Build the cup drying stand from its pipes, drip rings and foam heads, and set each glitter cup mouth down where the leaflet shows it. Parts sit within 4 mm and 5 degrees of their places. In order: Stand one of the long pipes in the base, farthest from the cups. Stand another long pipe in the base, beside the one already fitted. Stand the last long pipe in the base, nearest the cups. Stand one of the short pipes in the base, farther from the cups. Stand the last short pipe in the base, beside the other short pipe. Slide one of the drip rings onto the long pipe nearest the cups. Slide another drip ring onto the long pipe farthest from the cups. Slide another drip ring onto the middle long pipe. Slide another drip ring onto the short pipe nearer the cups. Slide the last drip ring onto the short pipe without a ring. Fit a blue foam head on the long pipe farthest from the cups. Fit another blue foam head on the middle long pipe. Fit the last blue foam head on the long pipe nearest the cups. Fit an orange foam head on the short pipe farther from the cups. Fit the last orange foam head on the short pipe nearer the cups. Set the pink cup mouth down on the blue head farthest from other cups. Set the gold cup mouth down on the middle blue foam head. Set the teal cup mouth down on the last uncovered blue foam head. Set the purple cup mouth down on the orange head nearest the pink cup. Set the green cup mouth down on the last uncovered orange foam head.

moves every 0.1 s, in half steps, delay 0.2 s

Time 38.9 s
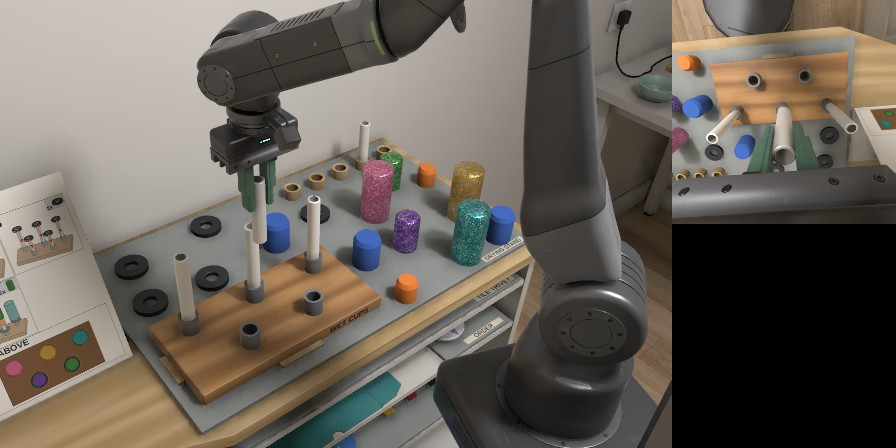C538 R477654443501600500422501438020e544542406

R491584451
R493566461
R497546472
R500524484
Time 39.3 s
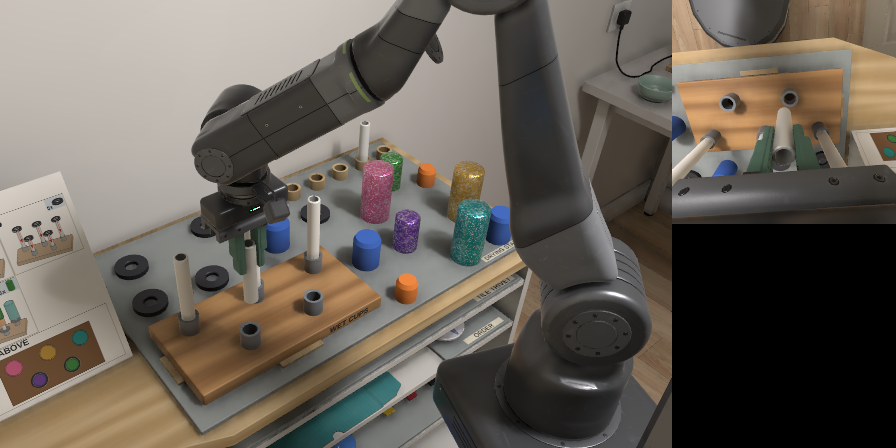C538 R475671433500600500422501438020e534547405

hold
hold
hold
hold
hold
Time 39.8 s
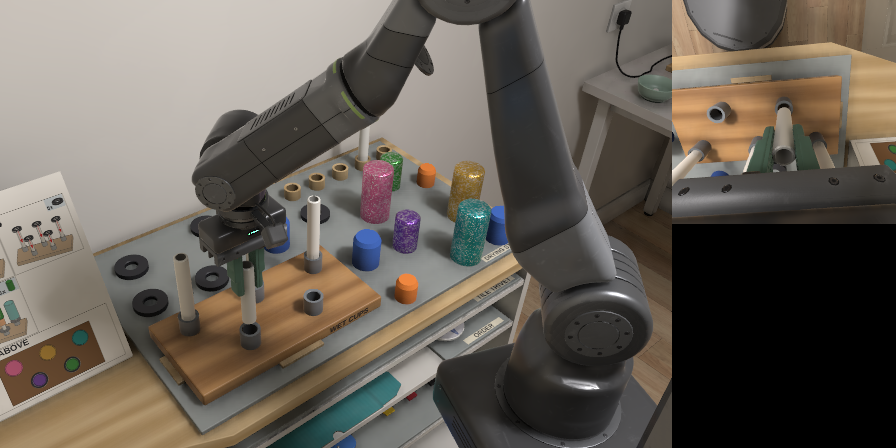C538 R474675431500600500422500438020e531548404

hold
R502500501
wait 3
R503512500
R503524500
R503528500
R503526500
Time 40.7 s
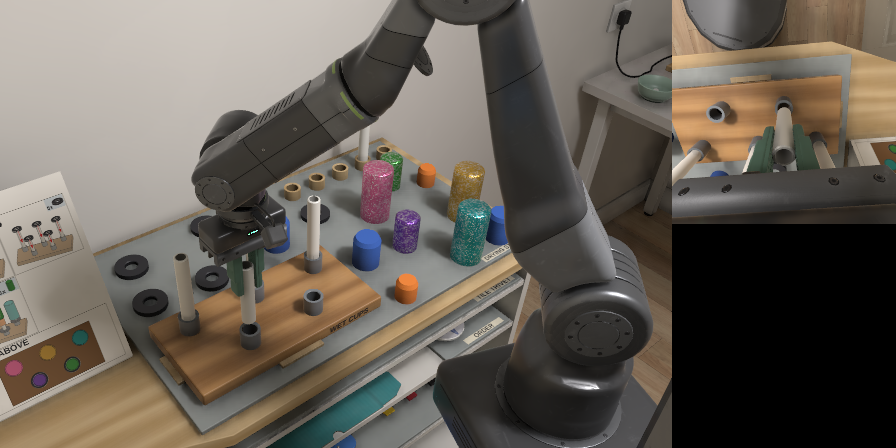C538 R474677431500600500422500438020e529549405

R503528500
R503532500
R503530500
R503524500
